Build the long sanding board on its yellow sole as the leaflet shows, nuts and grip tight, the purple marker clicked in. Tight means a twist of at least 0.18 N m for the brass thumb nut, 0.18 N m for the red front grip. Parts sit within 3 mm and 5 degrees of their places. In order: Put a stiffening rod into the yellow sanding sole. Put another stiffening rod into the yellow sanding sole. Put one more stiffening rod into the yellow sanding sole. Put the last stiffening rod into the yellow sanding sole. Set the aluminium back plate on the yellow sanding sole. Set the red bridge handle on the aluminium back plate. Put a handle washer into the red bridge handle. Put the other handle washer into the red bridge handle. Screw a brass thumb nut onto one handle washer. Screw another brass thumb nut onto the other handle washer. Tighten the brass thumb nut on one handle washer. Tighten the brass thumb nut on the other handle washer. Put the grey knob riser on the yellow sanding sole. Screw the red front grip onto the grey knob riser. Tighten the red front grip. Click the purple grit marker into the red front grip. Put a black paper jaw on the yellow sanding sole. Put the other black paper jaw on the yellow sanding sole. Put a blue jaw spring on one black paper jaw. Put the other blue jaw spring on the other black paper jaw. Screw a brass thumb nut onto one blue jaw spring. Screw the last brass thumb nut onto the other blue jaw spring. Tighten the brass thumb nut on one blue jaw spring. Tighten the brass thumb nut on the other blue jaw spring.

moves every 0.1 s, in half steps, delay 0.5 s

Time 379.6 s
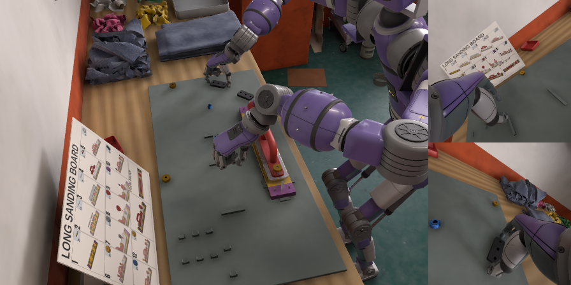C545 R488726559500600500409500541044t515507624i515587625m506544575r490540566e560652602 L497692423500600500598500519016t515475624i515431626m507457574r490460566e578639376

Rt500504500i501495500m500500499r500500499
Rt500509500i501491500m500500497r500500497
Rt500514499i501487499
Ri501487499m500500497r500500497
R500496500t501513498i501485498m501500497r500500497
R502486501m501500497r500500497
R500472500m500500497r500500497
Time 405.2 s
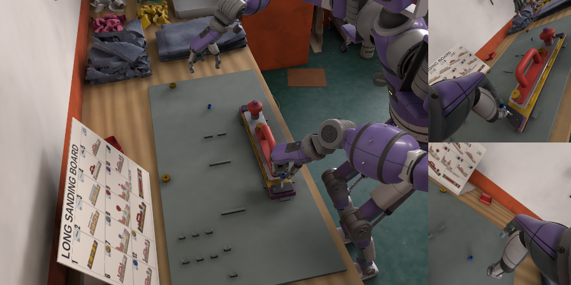C545 R479692533500600500402500481048t514504625i515589625m506544574r490540566e552650595 L532709427492600501594508466004t516468625i516442625m507455564r490458557e608646364

L500532500
L500528500
L500524500
L500516500
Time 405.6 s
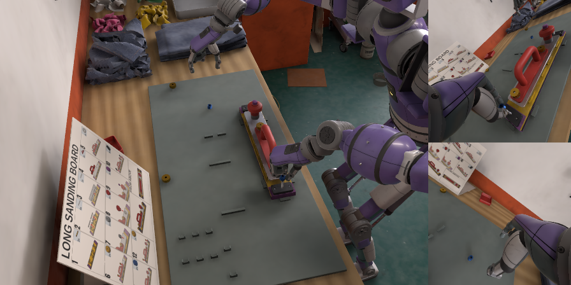C545 R479692533500600500402500481048t514504625i515589625m506544574r490540566e552650595 L532711427494600500594506466004t516468625i516442625m506456565r490458558e607646364

L500508500
hold
hold
R502506490500490500500t500504500i500494500 Lt500497499i500503499
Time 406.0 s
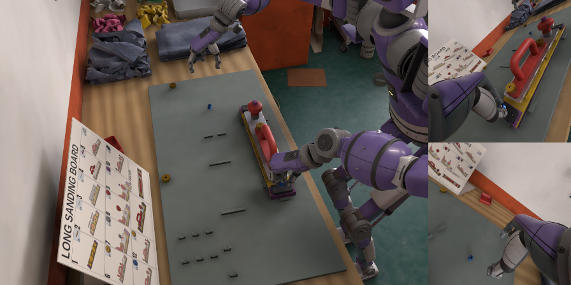C545 R479692533500600500402500481048t514504625i515589625m506544574r490540566e552650595 L532718427494600500594506466004t516468625i516442625m506456565r490458558e605648364

R505514480500476500500t500509500i500489500 Lt500501500i500501500
R505534474500456500500t500510500i500488500 Li500499500
R504554471500442500500t500510500i500488500 Lt500502500i500498500
R504576477500444500500t500509500i500490500 Lt500502500i500498500
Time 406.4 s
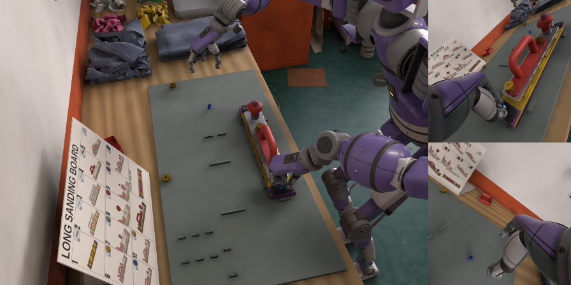C545 R479692533500600500402500481048t514504625i515589625m506544574r490540566e552650595 L532719427494600500594506466004t516468625i516442625m506456565r490458558e605649364

R503592484500454500500t500509500i500495500 L500498500t500503500i500497500
R502584490497474501500t500501500i500499500 L500484500t500508500i500491500m500501503r500501503
R502566495497488501500t501503499i501493499r500500499 L497466501t499509500i499489500m500501505r500501505
R501536498t501502500i500498500r501500500 L487454499500498500500m500499504r500501506
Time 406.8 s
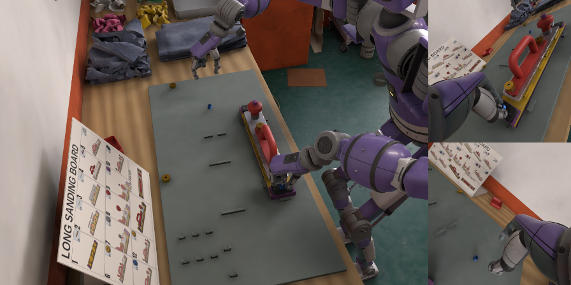C545 R480696529500600500409500459034t515512625i515578625m506544574r490540566e552651595 L532719427494600500594506466006t516469625i516440625m506455565r490458558e605649364

Ri500498500 L474448495501496498500t499503500m500499504r500501505e488472503
Rt500508499i500495499m500500499r500500499 L449440492501488498500m500500502
Rt500501500i499500500m500500501r499500500 L428436489501480498500m500500502r500501502
R499500502t500501500i500501500 L413440489502470496500m500500502r500500501
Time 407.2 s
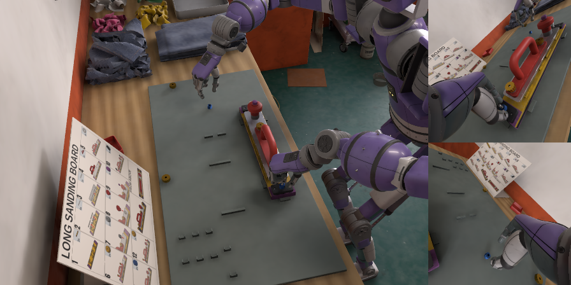C545 R480713526500600500423500436023t514520625i515572625m506544574r490540566e551657594 L532717427493600500594506466013t516474625i516435625m506456567r490458559e605649364

Rm500500501r500500501 L406446488502462496500m500500502
L409456492500458496500e421466539
Re498492499 L414464491500454496500e424466542
L429474496500458496500m500500501
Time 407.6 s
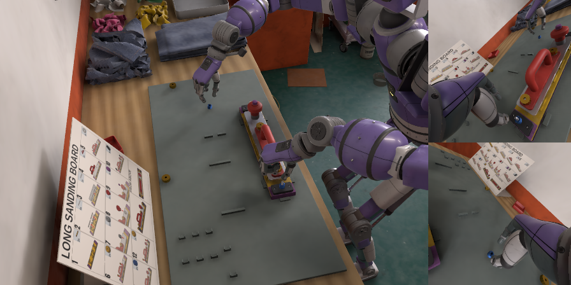C545 R480716526500600500424500435015t515525624i515566625m506544573r490540565e551659594 L524705426494600500596505472022t515479625i516428625m506456572r490460565e603643365

L452484498501468498500
L476494500500482500500
L492498498
hold
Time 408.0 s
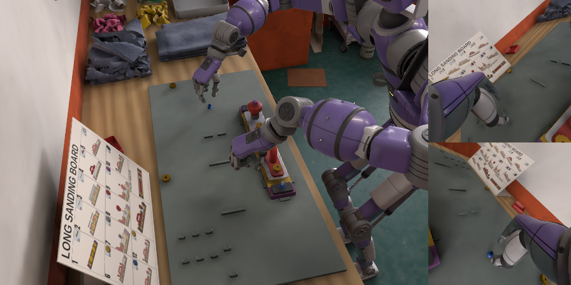C545 R480717526500600500424500435017t515524625i515569625m507543575r490540566e551659594 L505695423498600500600502499022t515479625i515428625m506456573r490460566e588637371

hold
R500516500
R499532502
R500540500
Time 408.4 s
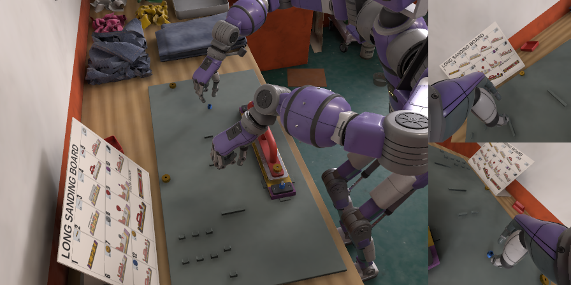C545 R480716526500600500424500435017t515524625i515569625m507543575r490540566e551658594 L496692423500600500598500519022t515479625i515428625m506456574r490460566e577633377

R500536500
R501528498
R500516500
R500508500
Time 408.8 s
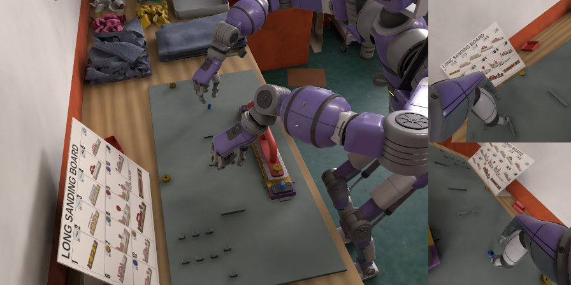C545 R480718526500600500424500435017t515524625i515569625m507543575r490540566e551658594 L496692423499600500598501519022t515479625i515428625m506456574r490460566e577634377

hold
hold
hold
Rt500506500i500496500
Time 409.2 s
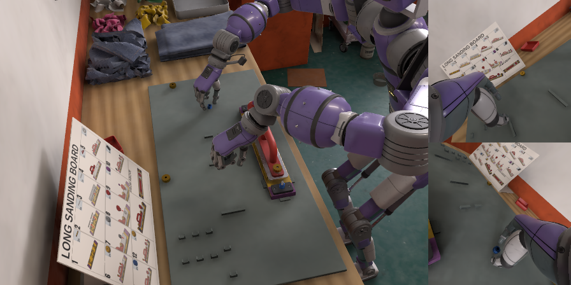C545 R480725526500600500424500435017t515524625i515569625m507544575r490540566e551661593 L496692423499600500598501519022t515479625i515428625m506456574r490460566e577634377

hold
Rt500506500i500496500
Rt500505500i500496500
Rt500504500i500496500
Rt500505500i500496500
Rt500505500i500495500
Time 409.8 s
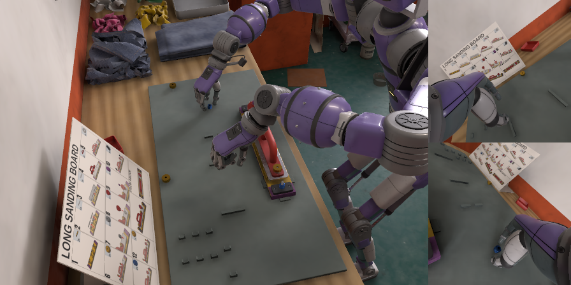C545 R480726526500600500424500435016t515525625i515568625m507543575r490540566e551662593 L496692423499600500598501519022t515479625i515428625m506456574r490460566e577634377

Rt500505500i501495500
Rt500503499i500498499
Rt500507497i501494497m500500498r500500499
Rt501512496i502490496m500500497r500500497
